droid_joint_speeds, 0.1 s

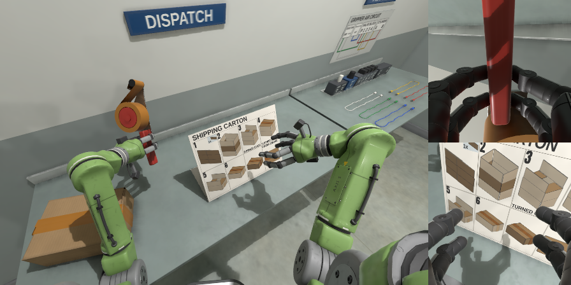R joints 33 -28 89 70 110 -141 92, 494 -232 248, 51 60 -62, 76 -65 0, 81, tips 19 -48 147, 18 49 147, -18 48 146, -18 -49 146. L joints 14 -4 27 123 58 -106 -54, 579 213 237, 86 -21 -47, 9 96 -27, 15, tips 19 15 146, 18 -17 145, -18 -15 146, -18 16 147. Torso joints 693. Base. Camera 115 -6 691, 70 -5 -72, -7 -100 0

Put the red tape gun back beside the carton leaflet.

[0.00, 0.01, -0.01, -0.01, 0.00, 0.00, 0.00, 0.36, 0.000, 0.000, 0.000, 0.000, 0.000, 0.000, 0.000, 0.000, 0.000, 0.000, 0.000, 0.000, -0.03, 0.02, 0.00, -0.03, -0.03, -0.03, 0.01, 1.00, 0.000, 0.000, 0.000, 0.000, 0.000, 0.000, 0.000, 0.000, 0.000, 0.000, 0.000, 0.000, 0.000, 0.000, 0.000, 0.00]
